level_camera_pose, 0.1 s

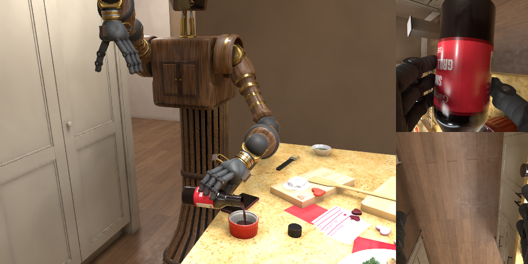R -267 125 1150, 0 100 0, 91 0 -41, 126, tips 0 -75 145, 23 74 147, 0 74 147, -23 74 147. L 26 503 969, -67 52 -53, 27 83 49, 52, tips 0 36 145, 23 -33 146, 0 -34 147, -23 -30 146. Camera 597, -1 29 96, 100 3 0
R433531538500600500591500459126t500500500i500500500m500500500r500500500 L507626492433552447527583549052t500500500i500500500m500500500r500500500

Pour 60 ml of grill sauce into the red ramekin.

L506625492433552448527583549037t500474493i500514497m500515497r500511498
